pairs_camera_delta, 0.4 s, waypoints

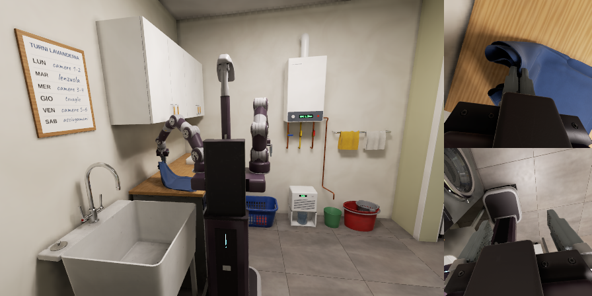R 322 53 1529, 4 98 20, 99 -1 -16, 94. L -497 113 1708, -4 80 60, 100 4 3, 6. Base. Camera 1484, -3 -98 -19

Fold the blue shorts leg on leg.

R: position x=+0 y=+0 z=+0 rotation rx=+0.0 ry=+0.0 rz=+0.1 | L: position x=+56 y=-22 z=-13 rotation rx=-1.5 ry=+4.2 rz=+4.8 grip=-2 | base forward=+0 left=+0 turn_left=+0.0
